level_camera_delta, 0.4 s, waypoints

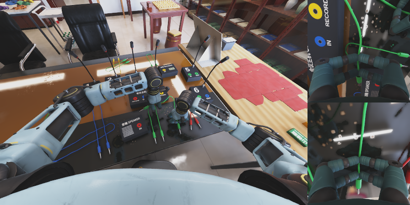R 141 589 264, 0 100 0, 99 0 14, 0, tips 19 -6 109, 19 7 109, -19 7 108, -19 -7 108. L -3 515 327, -1 100 0, 40 1 -92, 0, tips 19 5 109, 19 -7 109, -19 -7 109, -19 7 109. Base. Head 2 56. Camera 581, 0 83 56, 100 0 0

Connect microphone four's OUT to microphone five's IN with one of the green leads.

R499448512514502502500t500506496i500491494m500493496r500507496 L487486505511491479500t500495497i500507495m500505496r500495496 B500500500
